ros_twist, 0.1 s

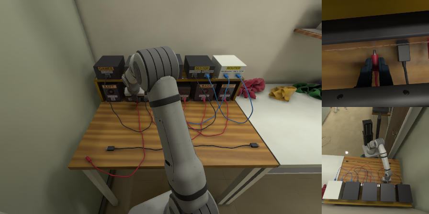R 697 14 819, 35 -13 -93, -35 -94 0, 11. Base. Head -21 41. Camera 2 119 1359, 70 -27 -66, -36 -93 0

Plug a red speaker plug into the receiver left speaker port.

twist: {linear: {x: 0.029, y: -0.009, z: 0.002}, angular: {x: 0.00, y: 0.00, z: 0.00}}
gripper: {position: 0.000}
cmd_vel: {linear: {x: 0.000, y: 0.000}, angular: {z: 0.00}}
head: {pan: 0.00, tilt: 0.00}
